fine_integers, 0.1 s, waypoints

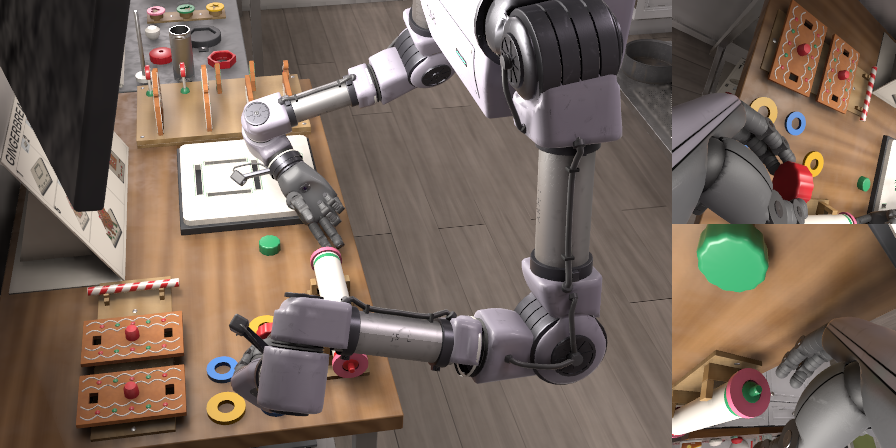R 207 -207 935, -10 99 10, -51 3 -86, 60, tips 15 9 125, 24 84 125, 5 84 125, -11 40 66, -27 38 59. L 347 132 1033, -36 -91 -21, -57 4 82, 31, tips 15 -24 124, 23 -70 125, 5 -70 125, -12 -43 56, -28 -40 50. Base. Camera 459 1032 1926, -17 -77 -61, -98 22 0
20671,-20654,93516,-14574,3144,5156,5999,1481,912,12475,2388,8424,12550,500,8399,12510,-1130,4006,6605,-2703,3752,5918,34733,13249,103347,15829,-8225,1417,3086,1461,-2428,12393,2255,-7008,12523,500,-7019,12484,-1181,-4324,5581,-2776,-4017,5049,0,0,0

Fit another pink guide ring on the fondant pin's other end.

20576,-21286,94549,-14564,879,4388,5993,1473,935,12474,2444,8458,12550,500,8464,12496,-1132,4006,6619,-2730,3746,5928,34758,13269,103393,15768,-8254,1476,1603,1606,-3720,12097,2203,-6335,12371,500,-6255,12240,-1172,-4333,5584,-2744,-3984,5071,4,35,7
